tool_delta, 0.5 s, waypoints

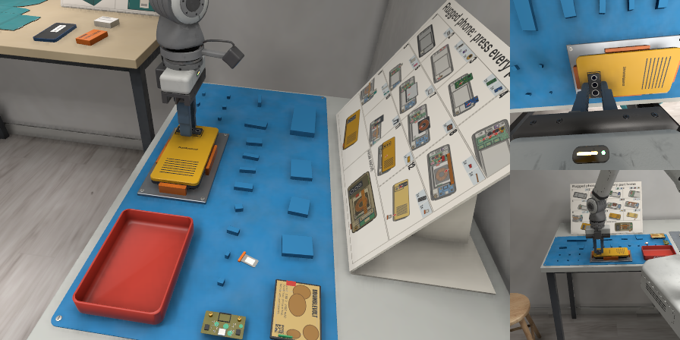R -106 364 564, 0 100 -1, -13 -1 -99, 20. Camera 407, 3 64 77, 100 -5 0

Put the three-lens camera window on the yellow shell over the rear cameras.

R500500502500500500504
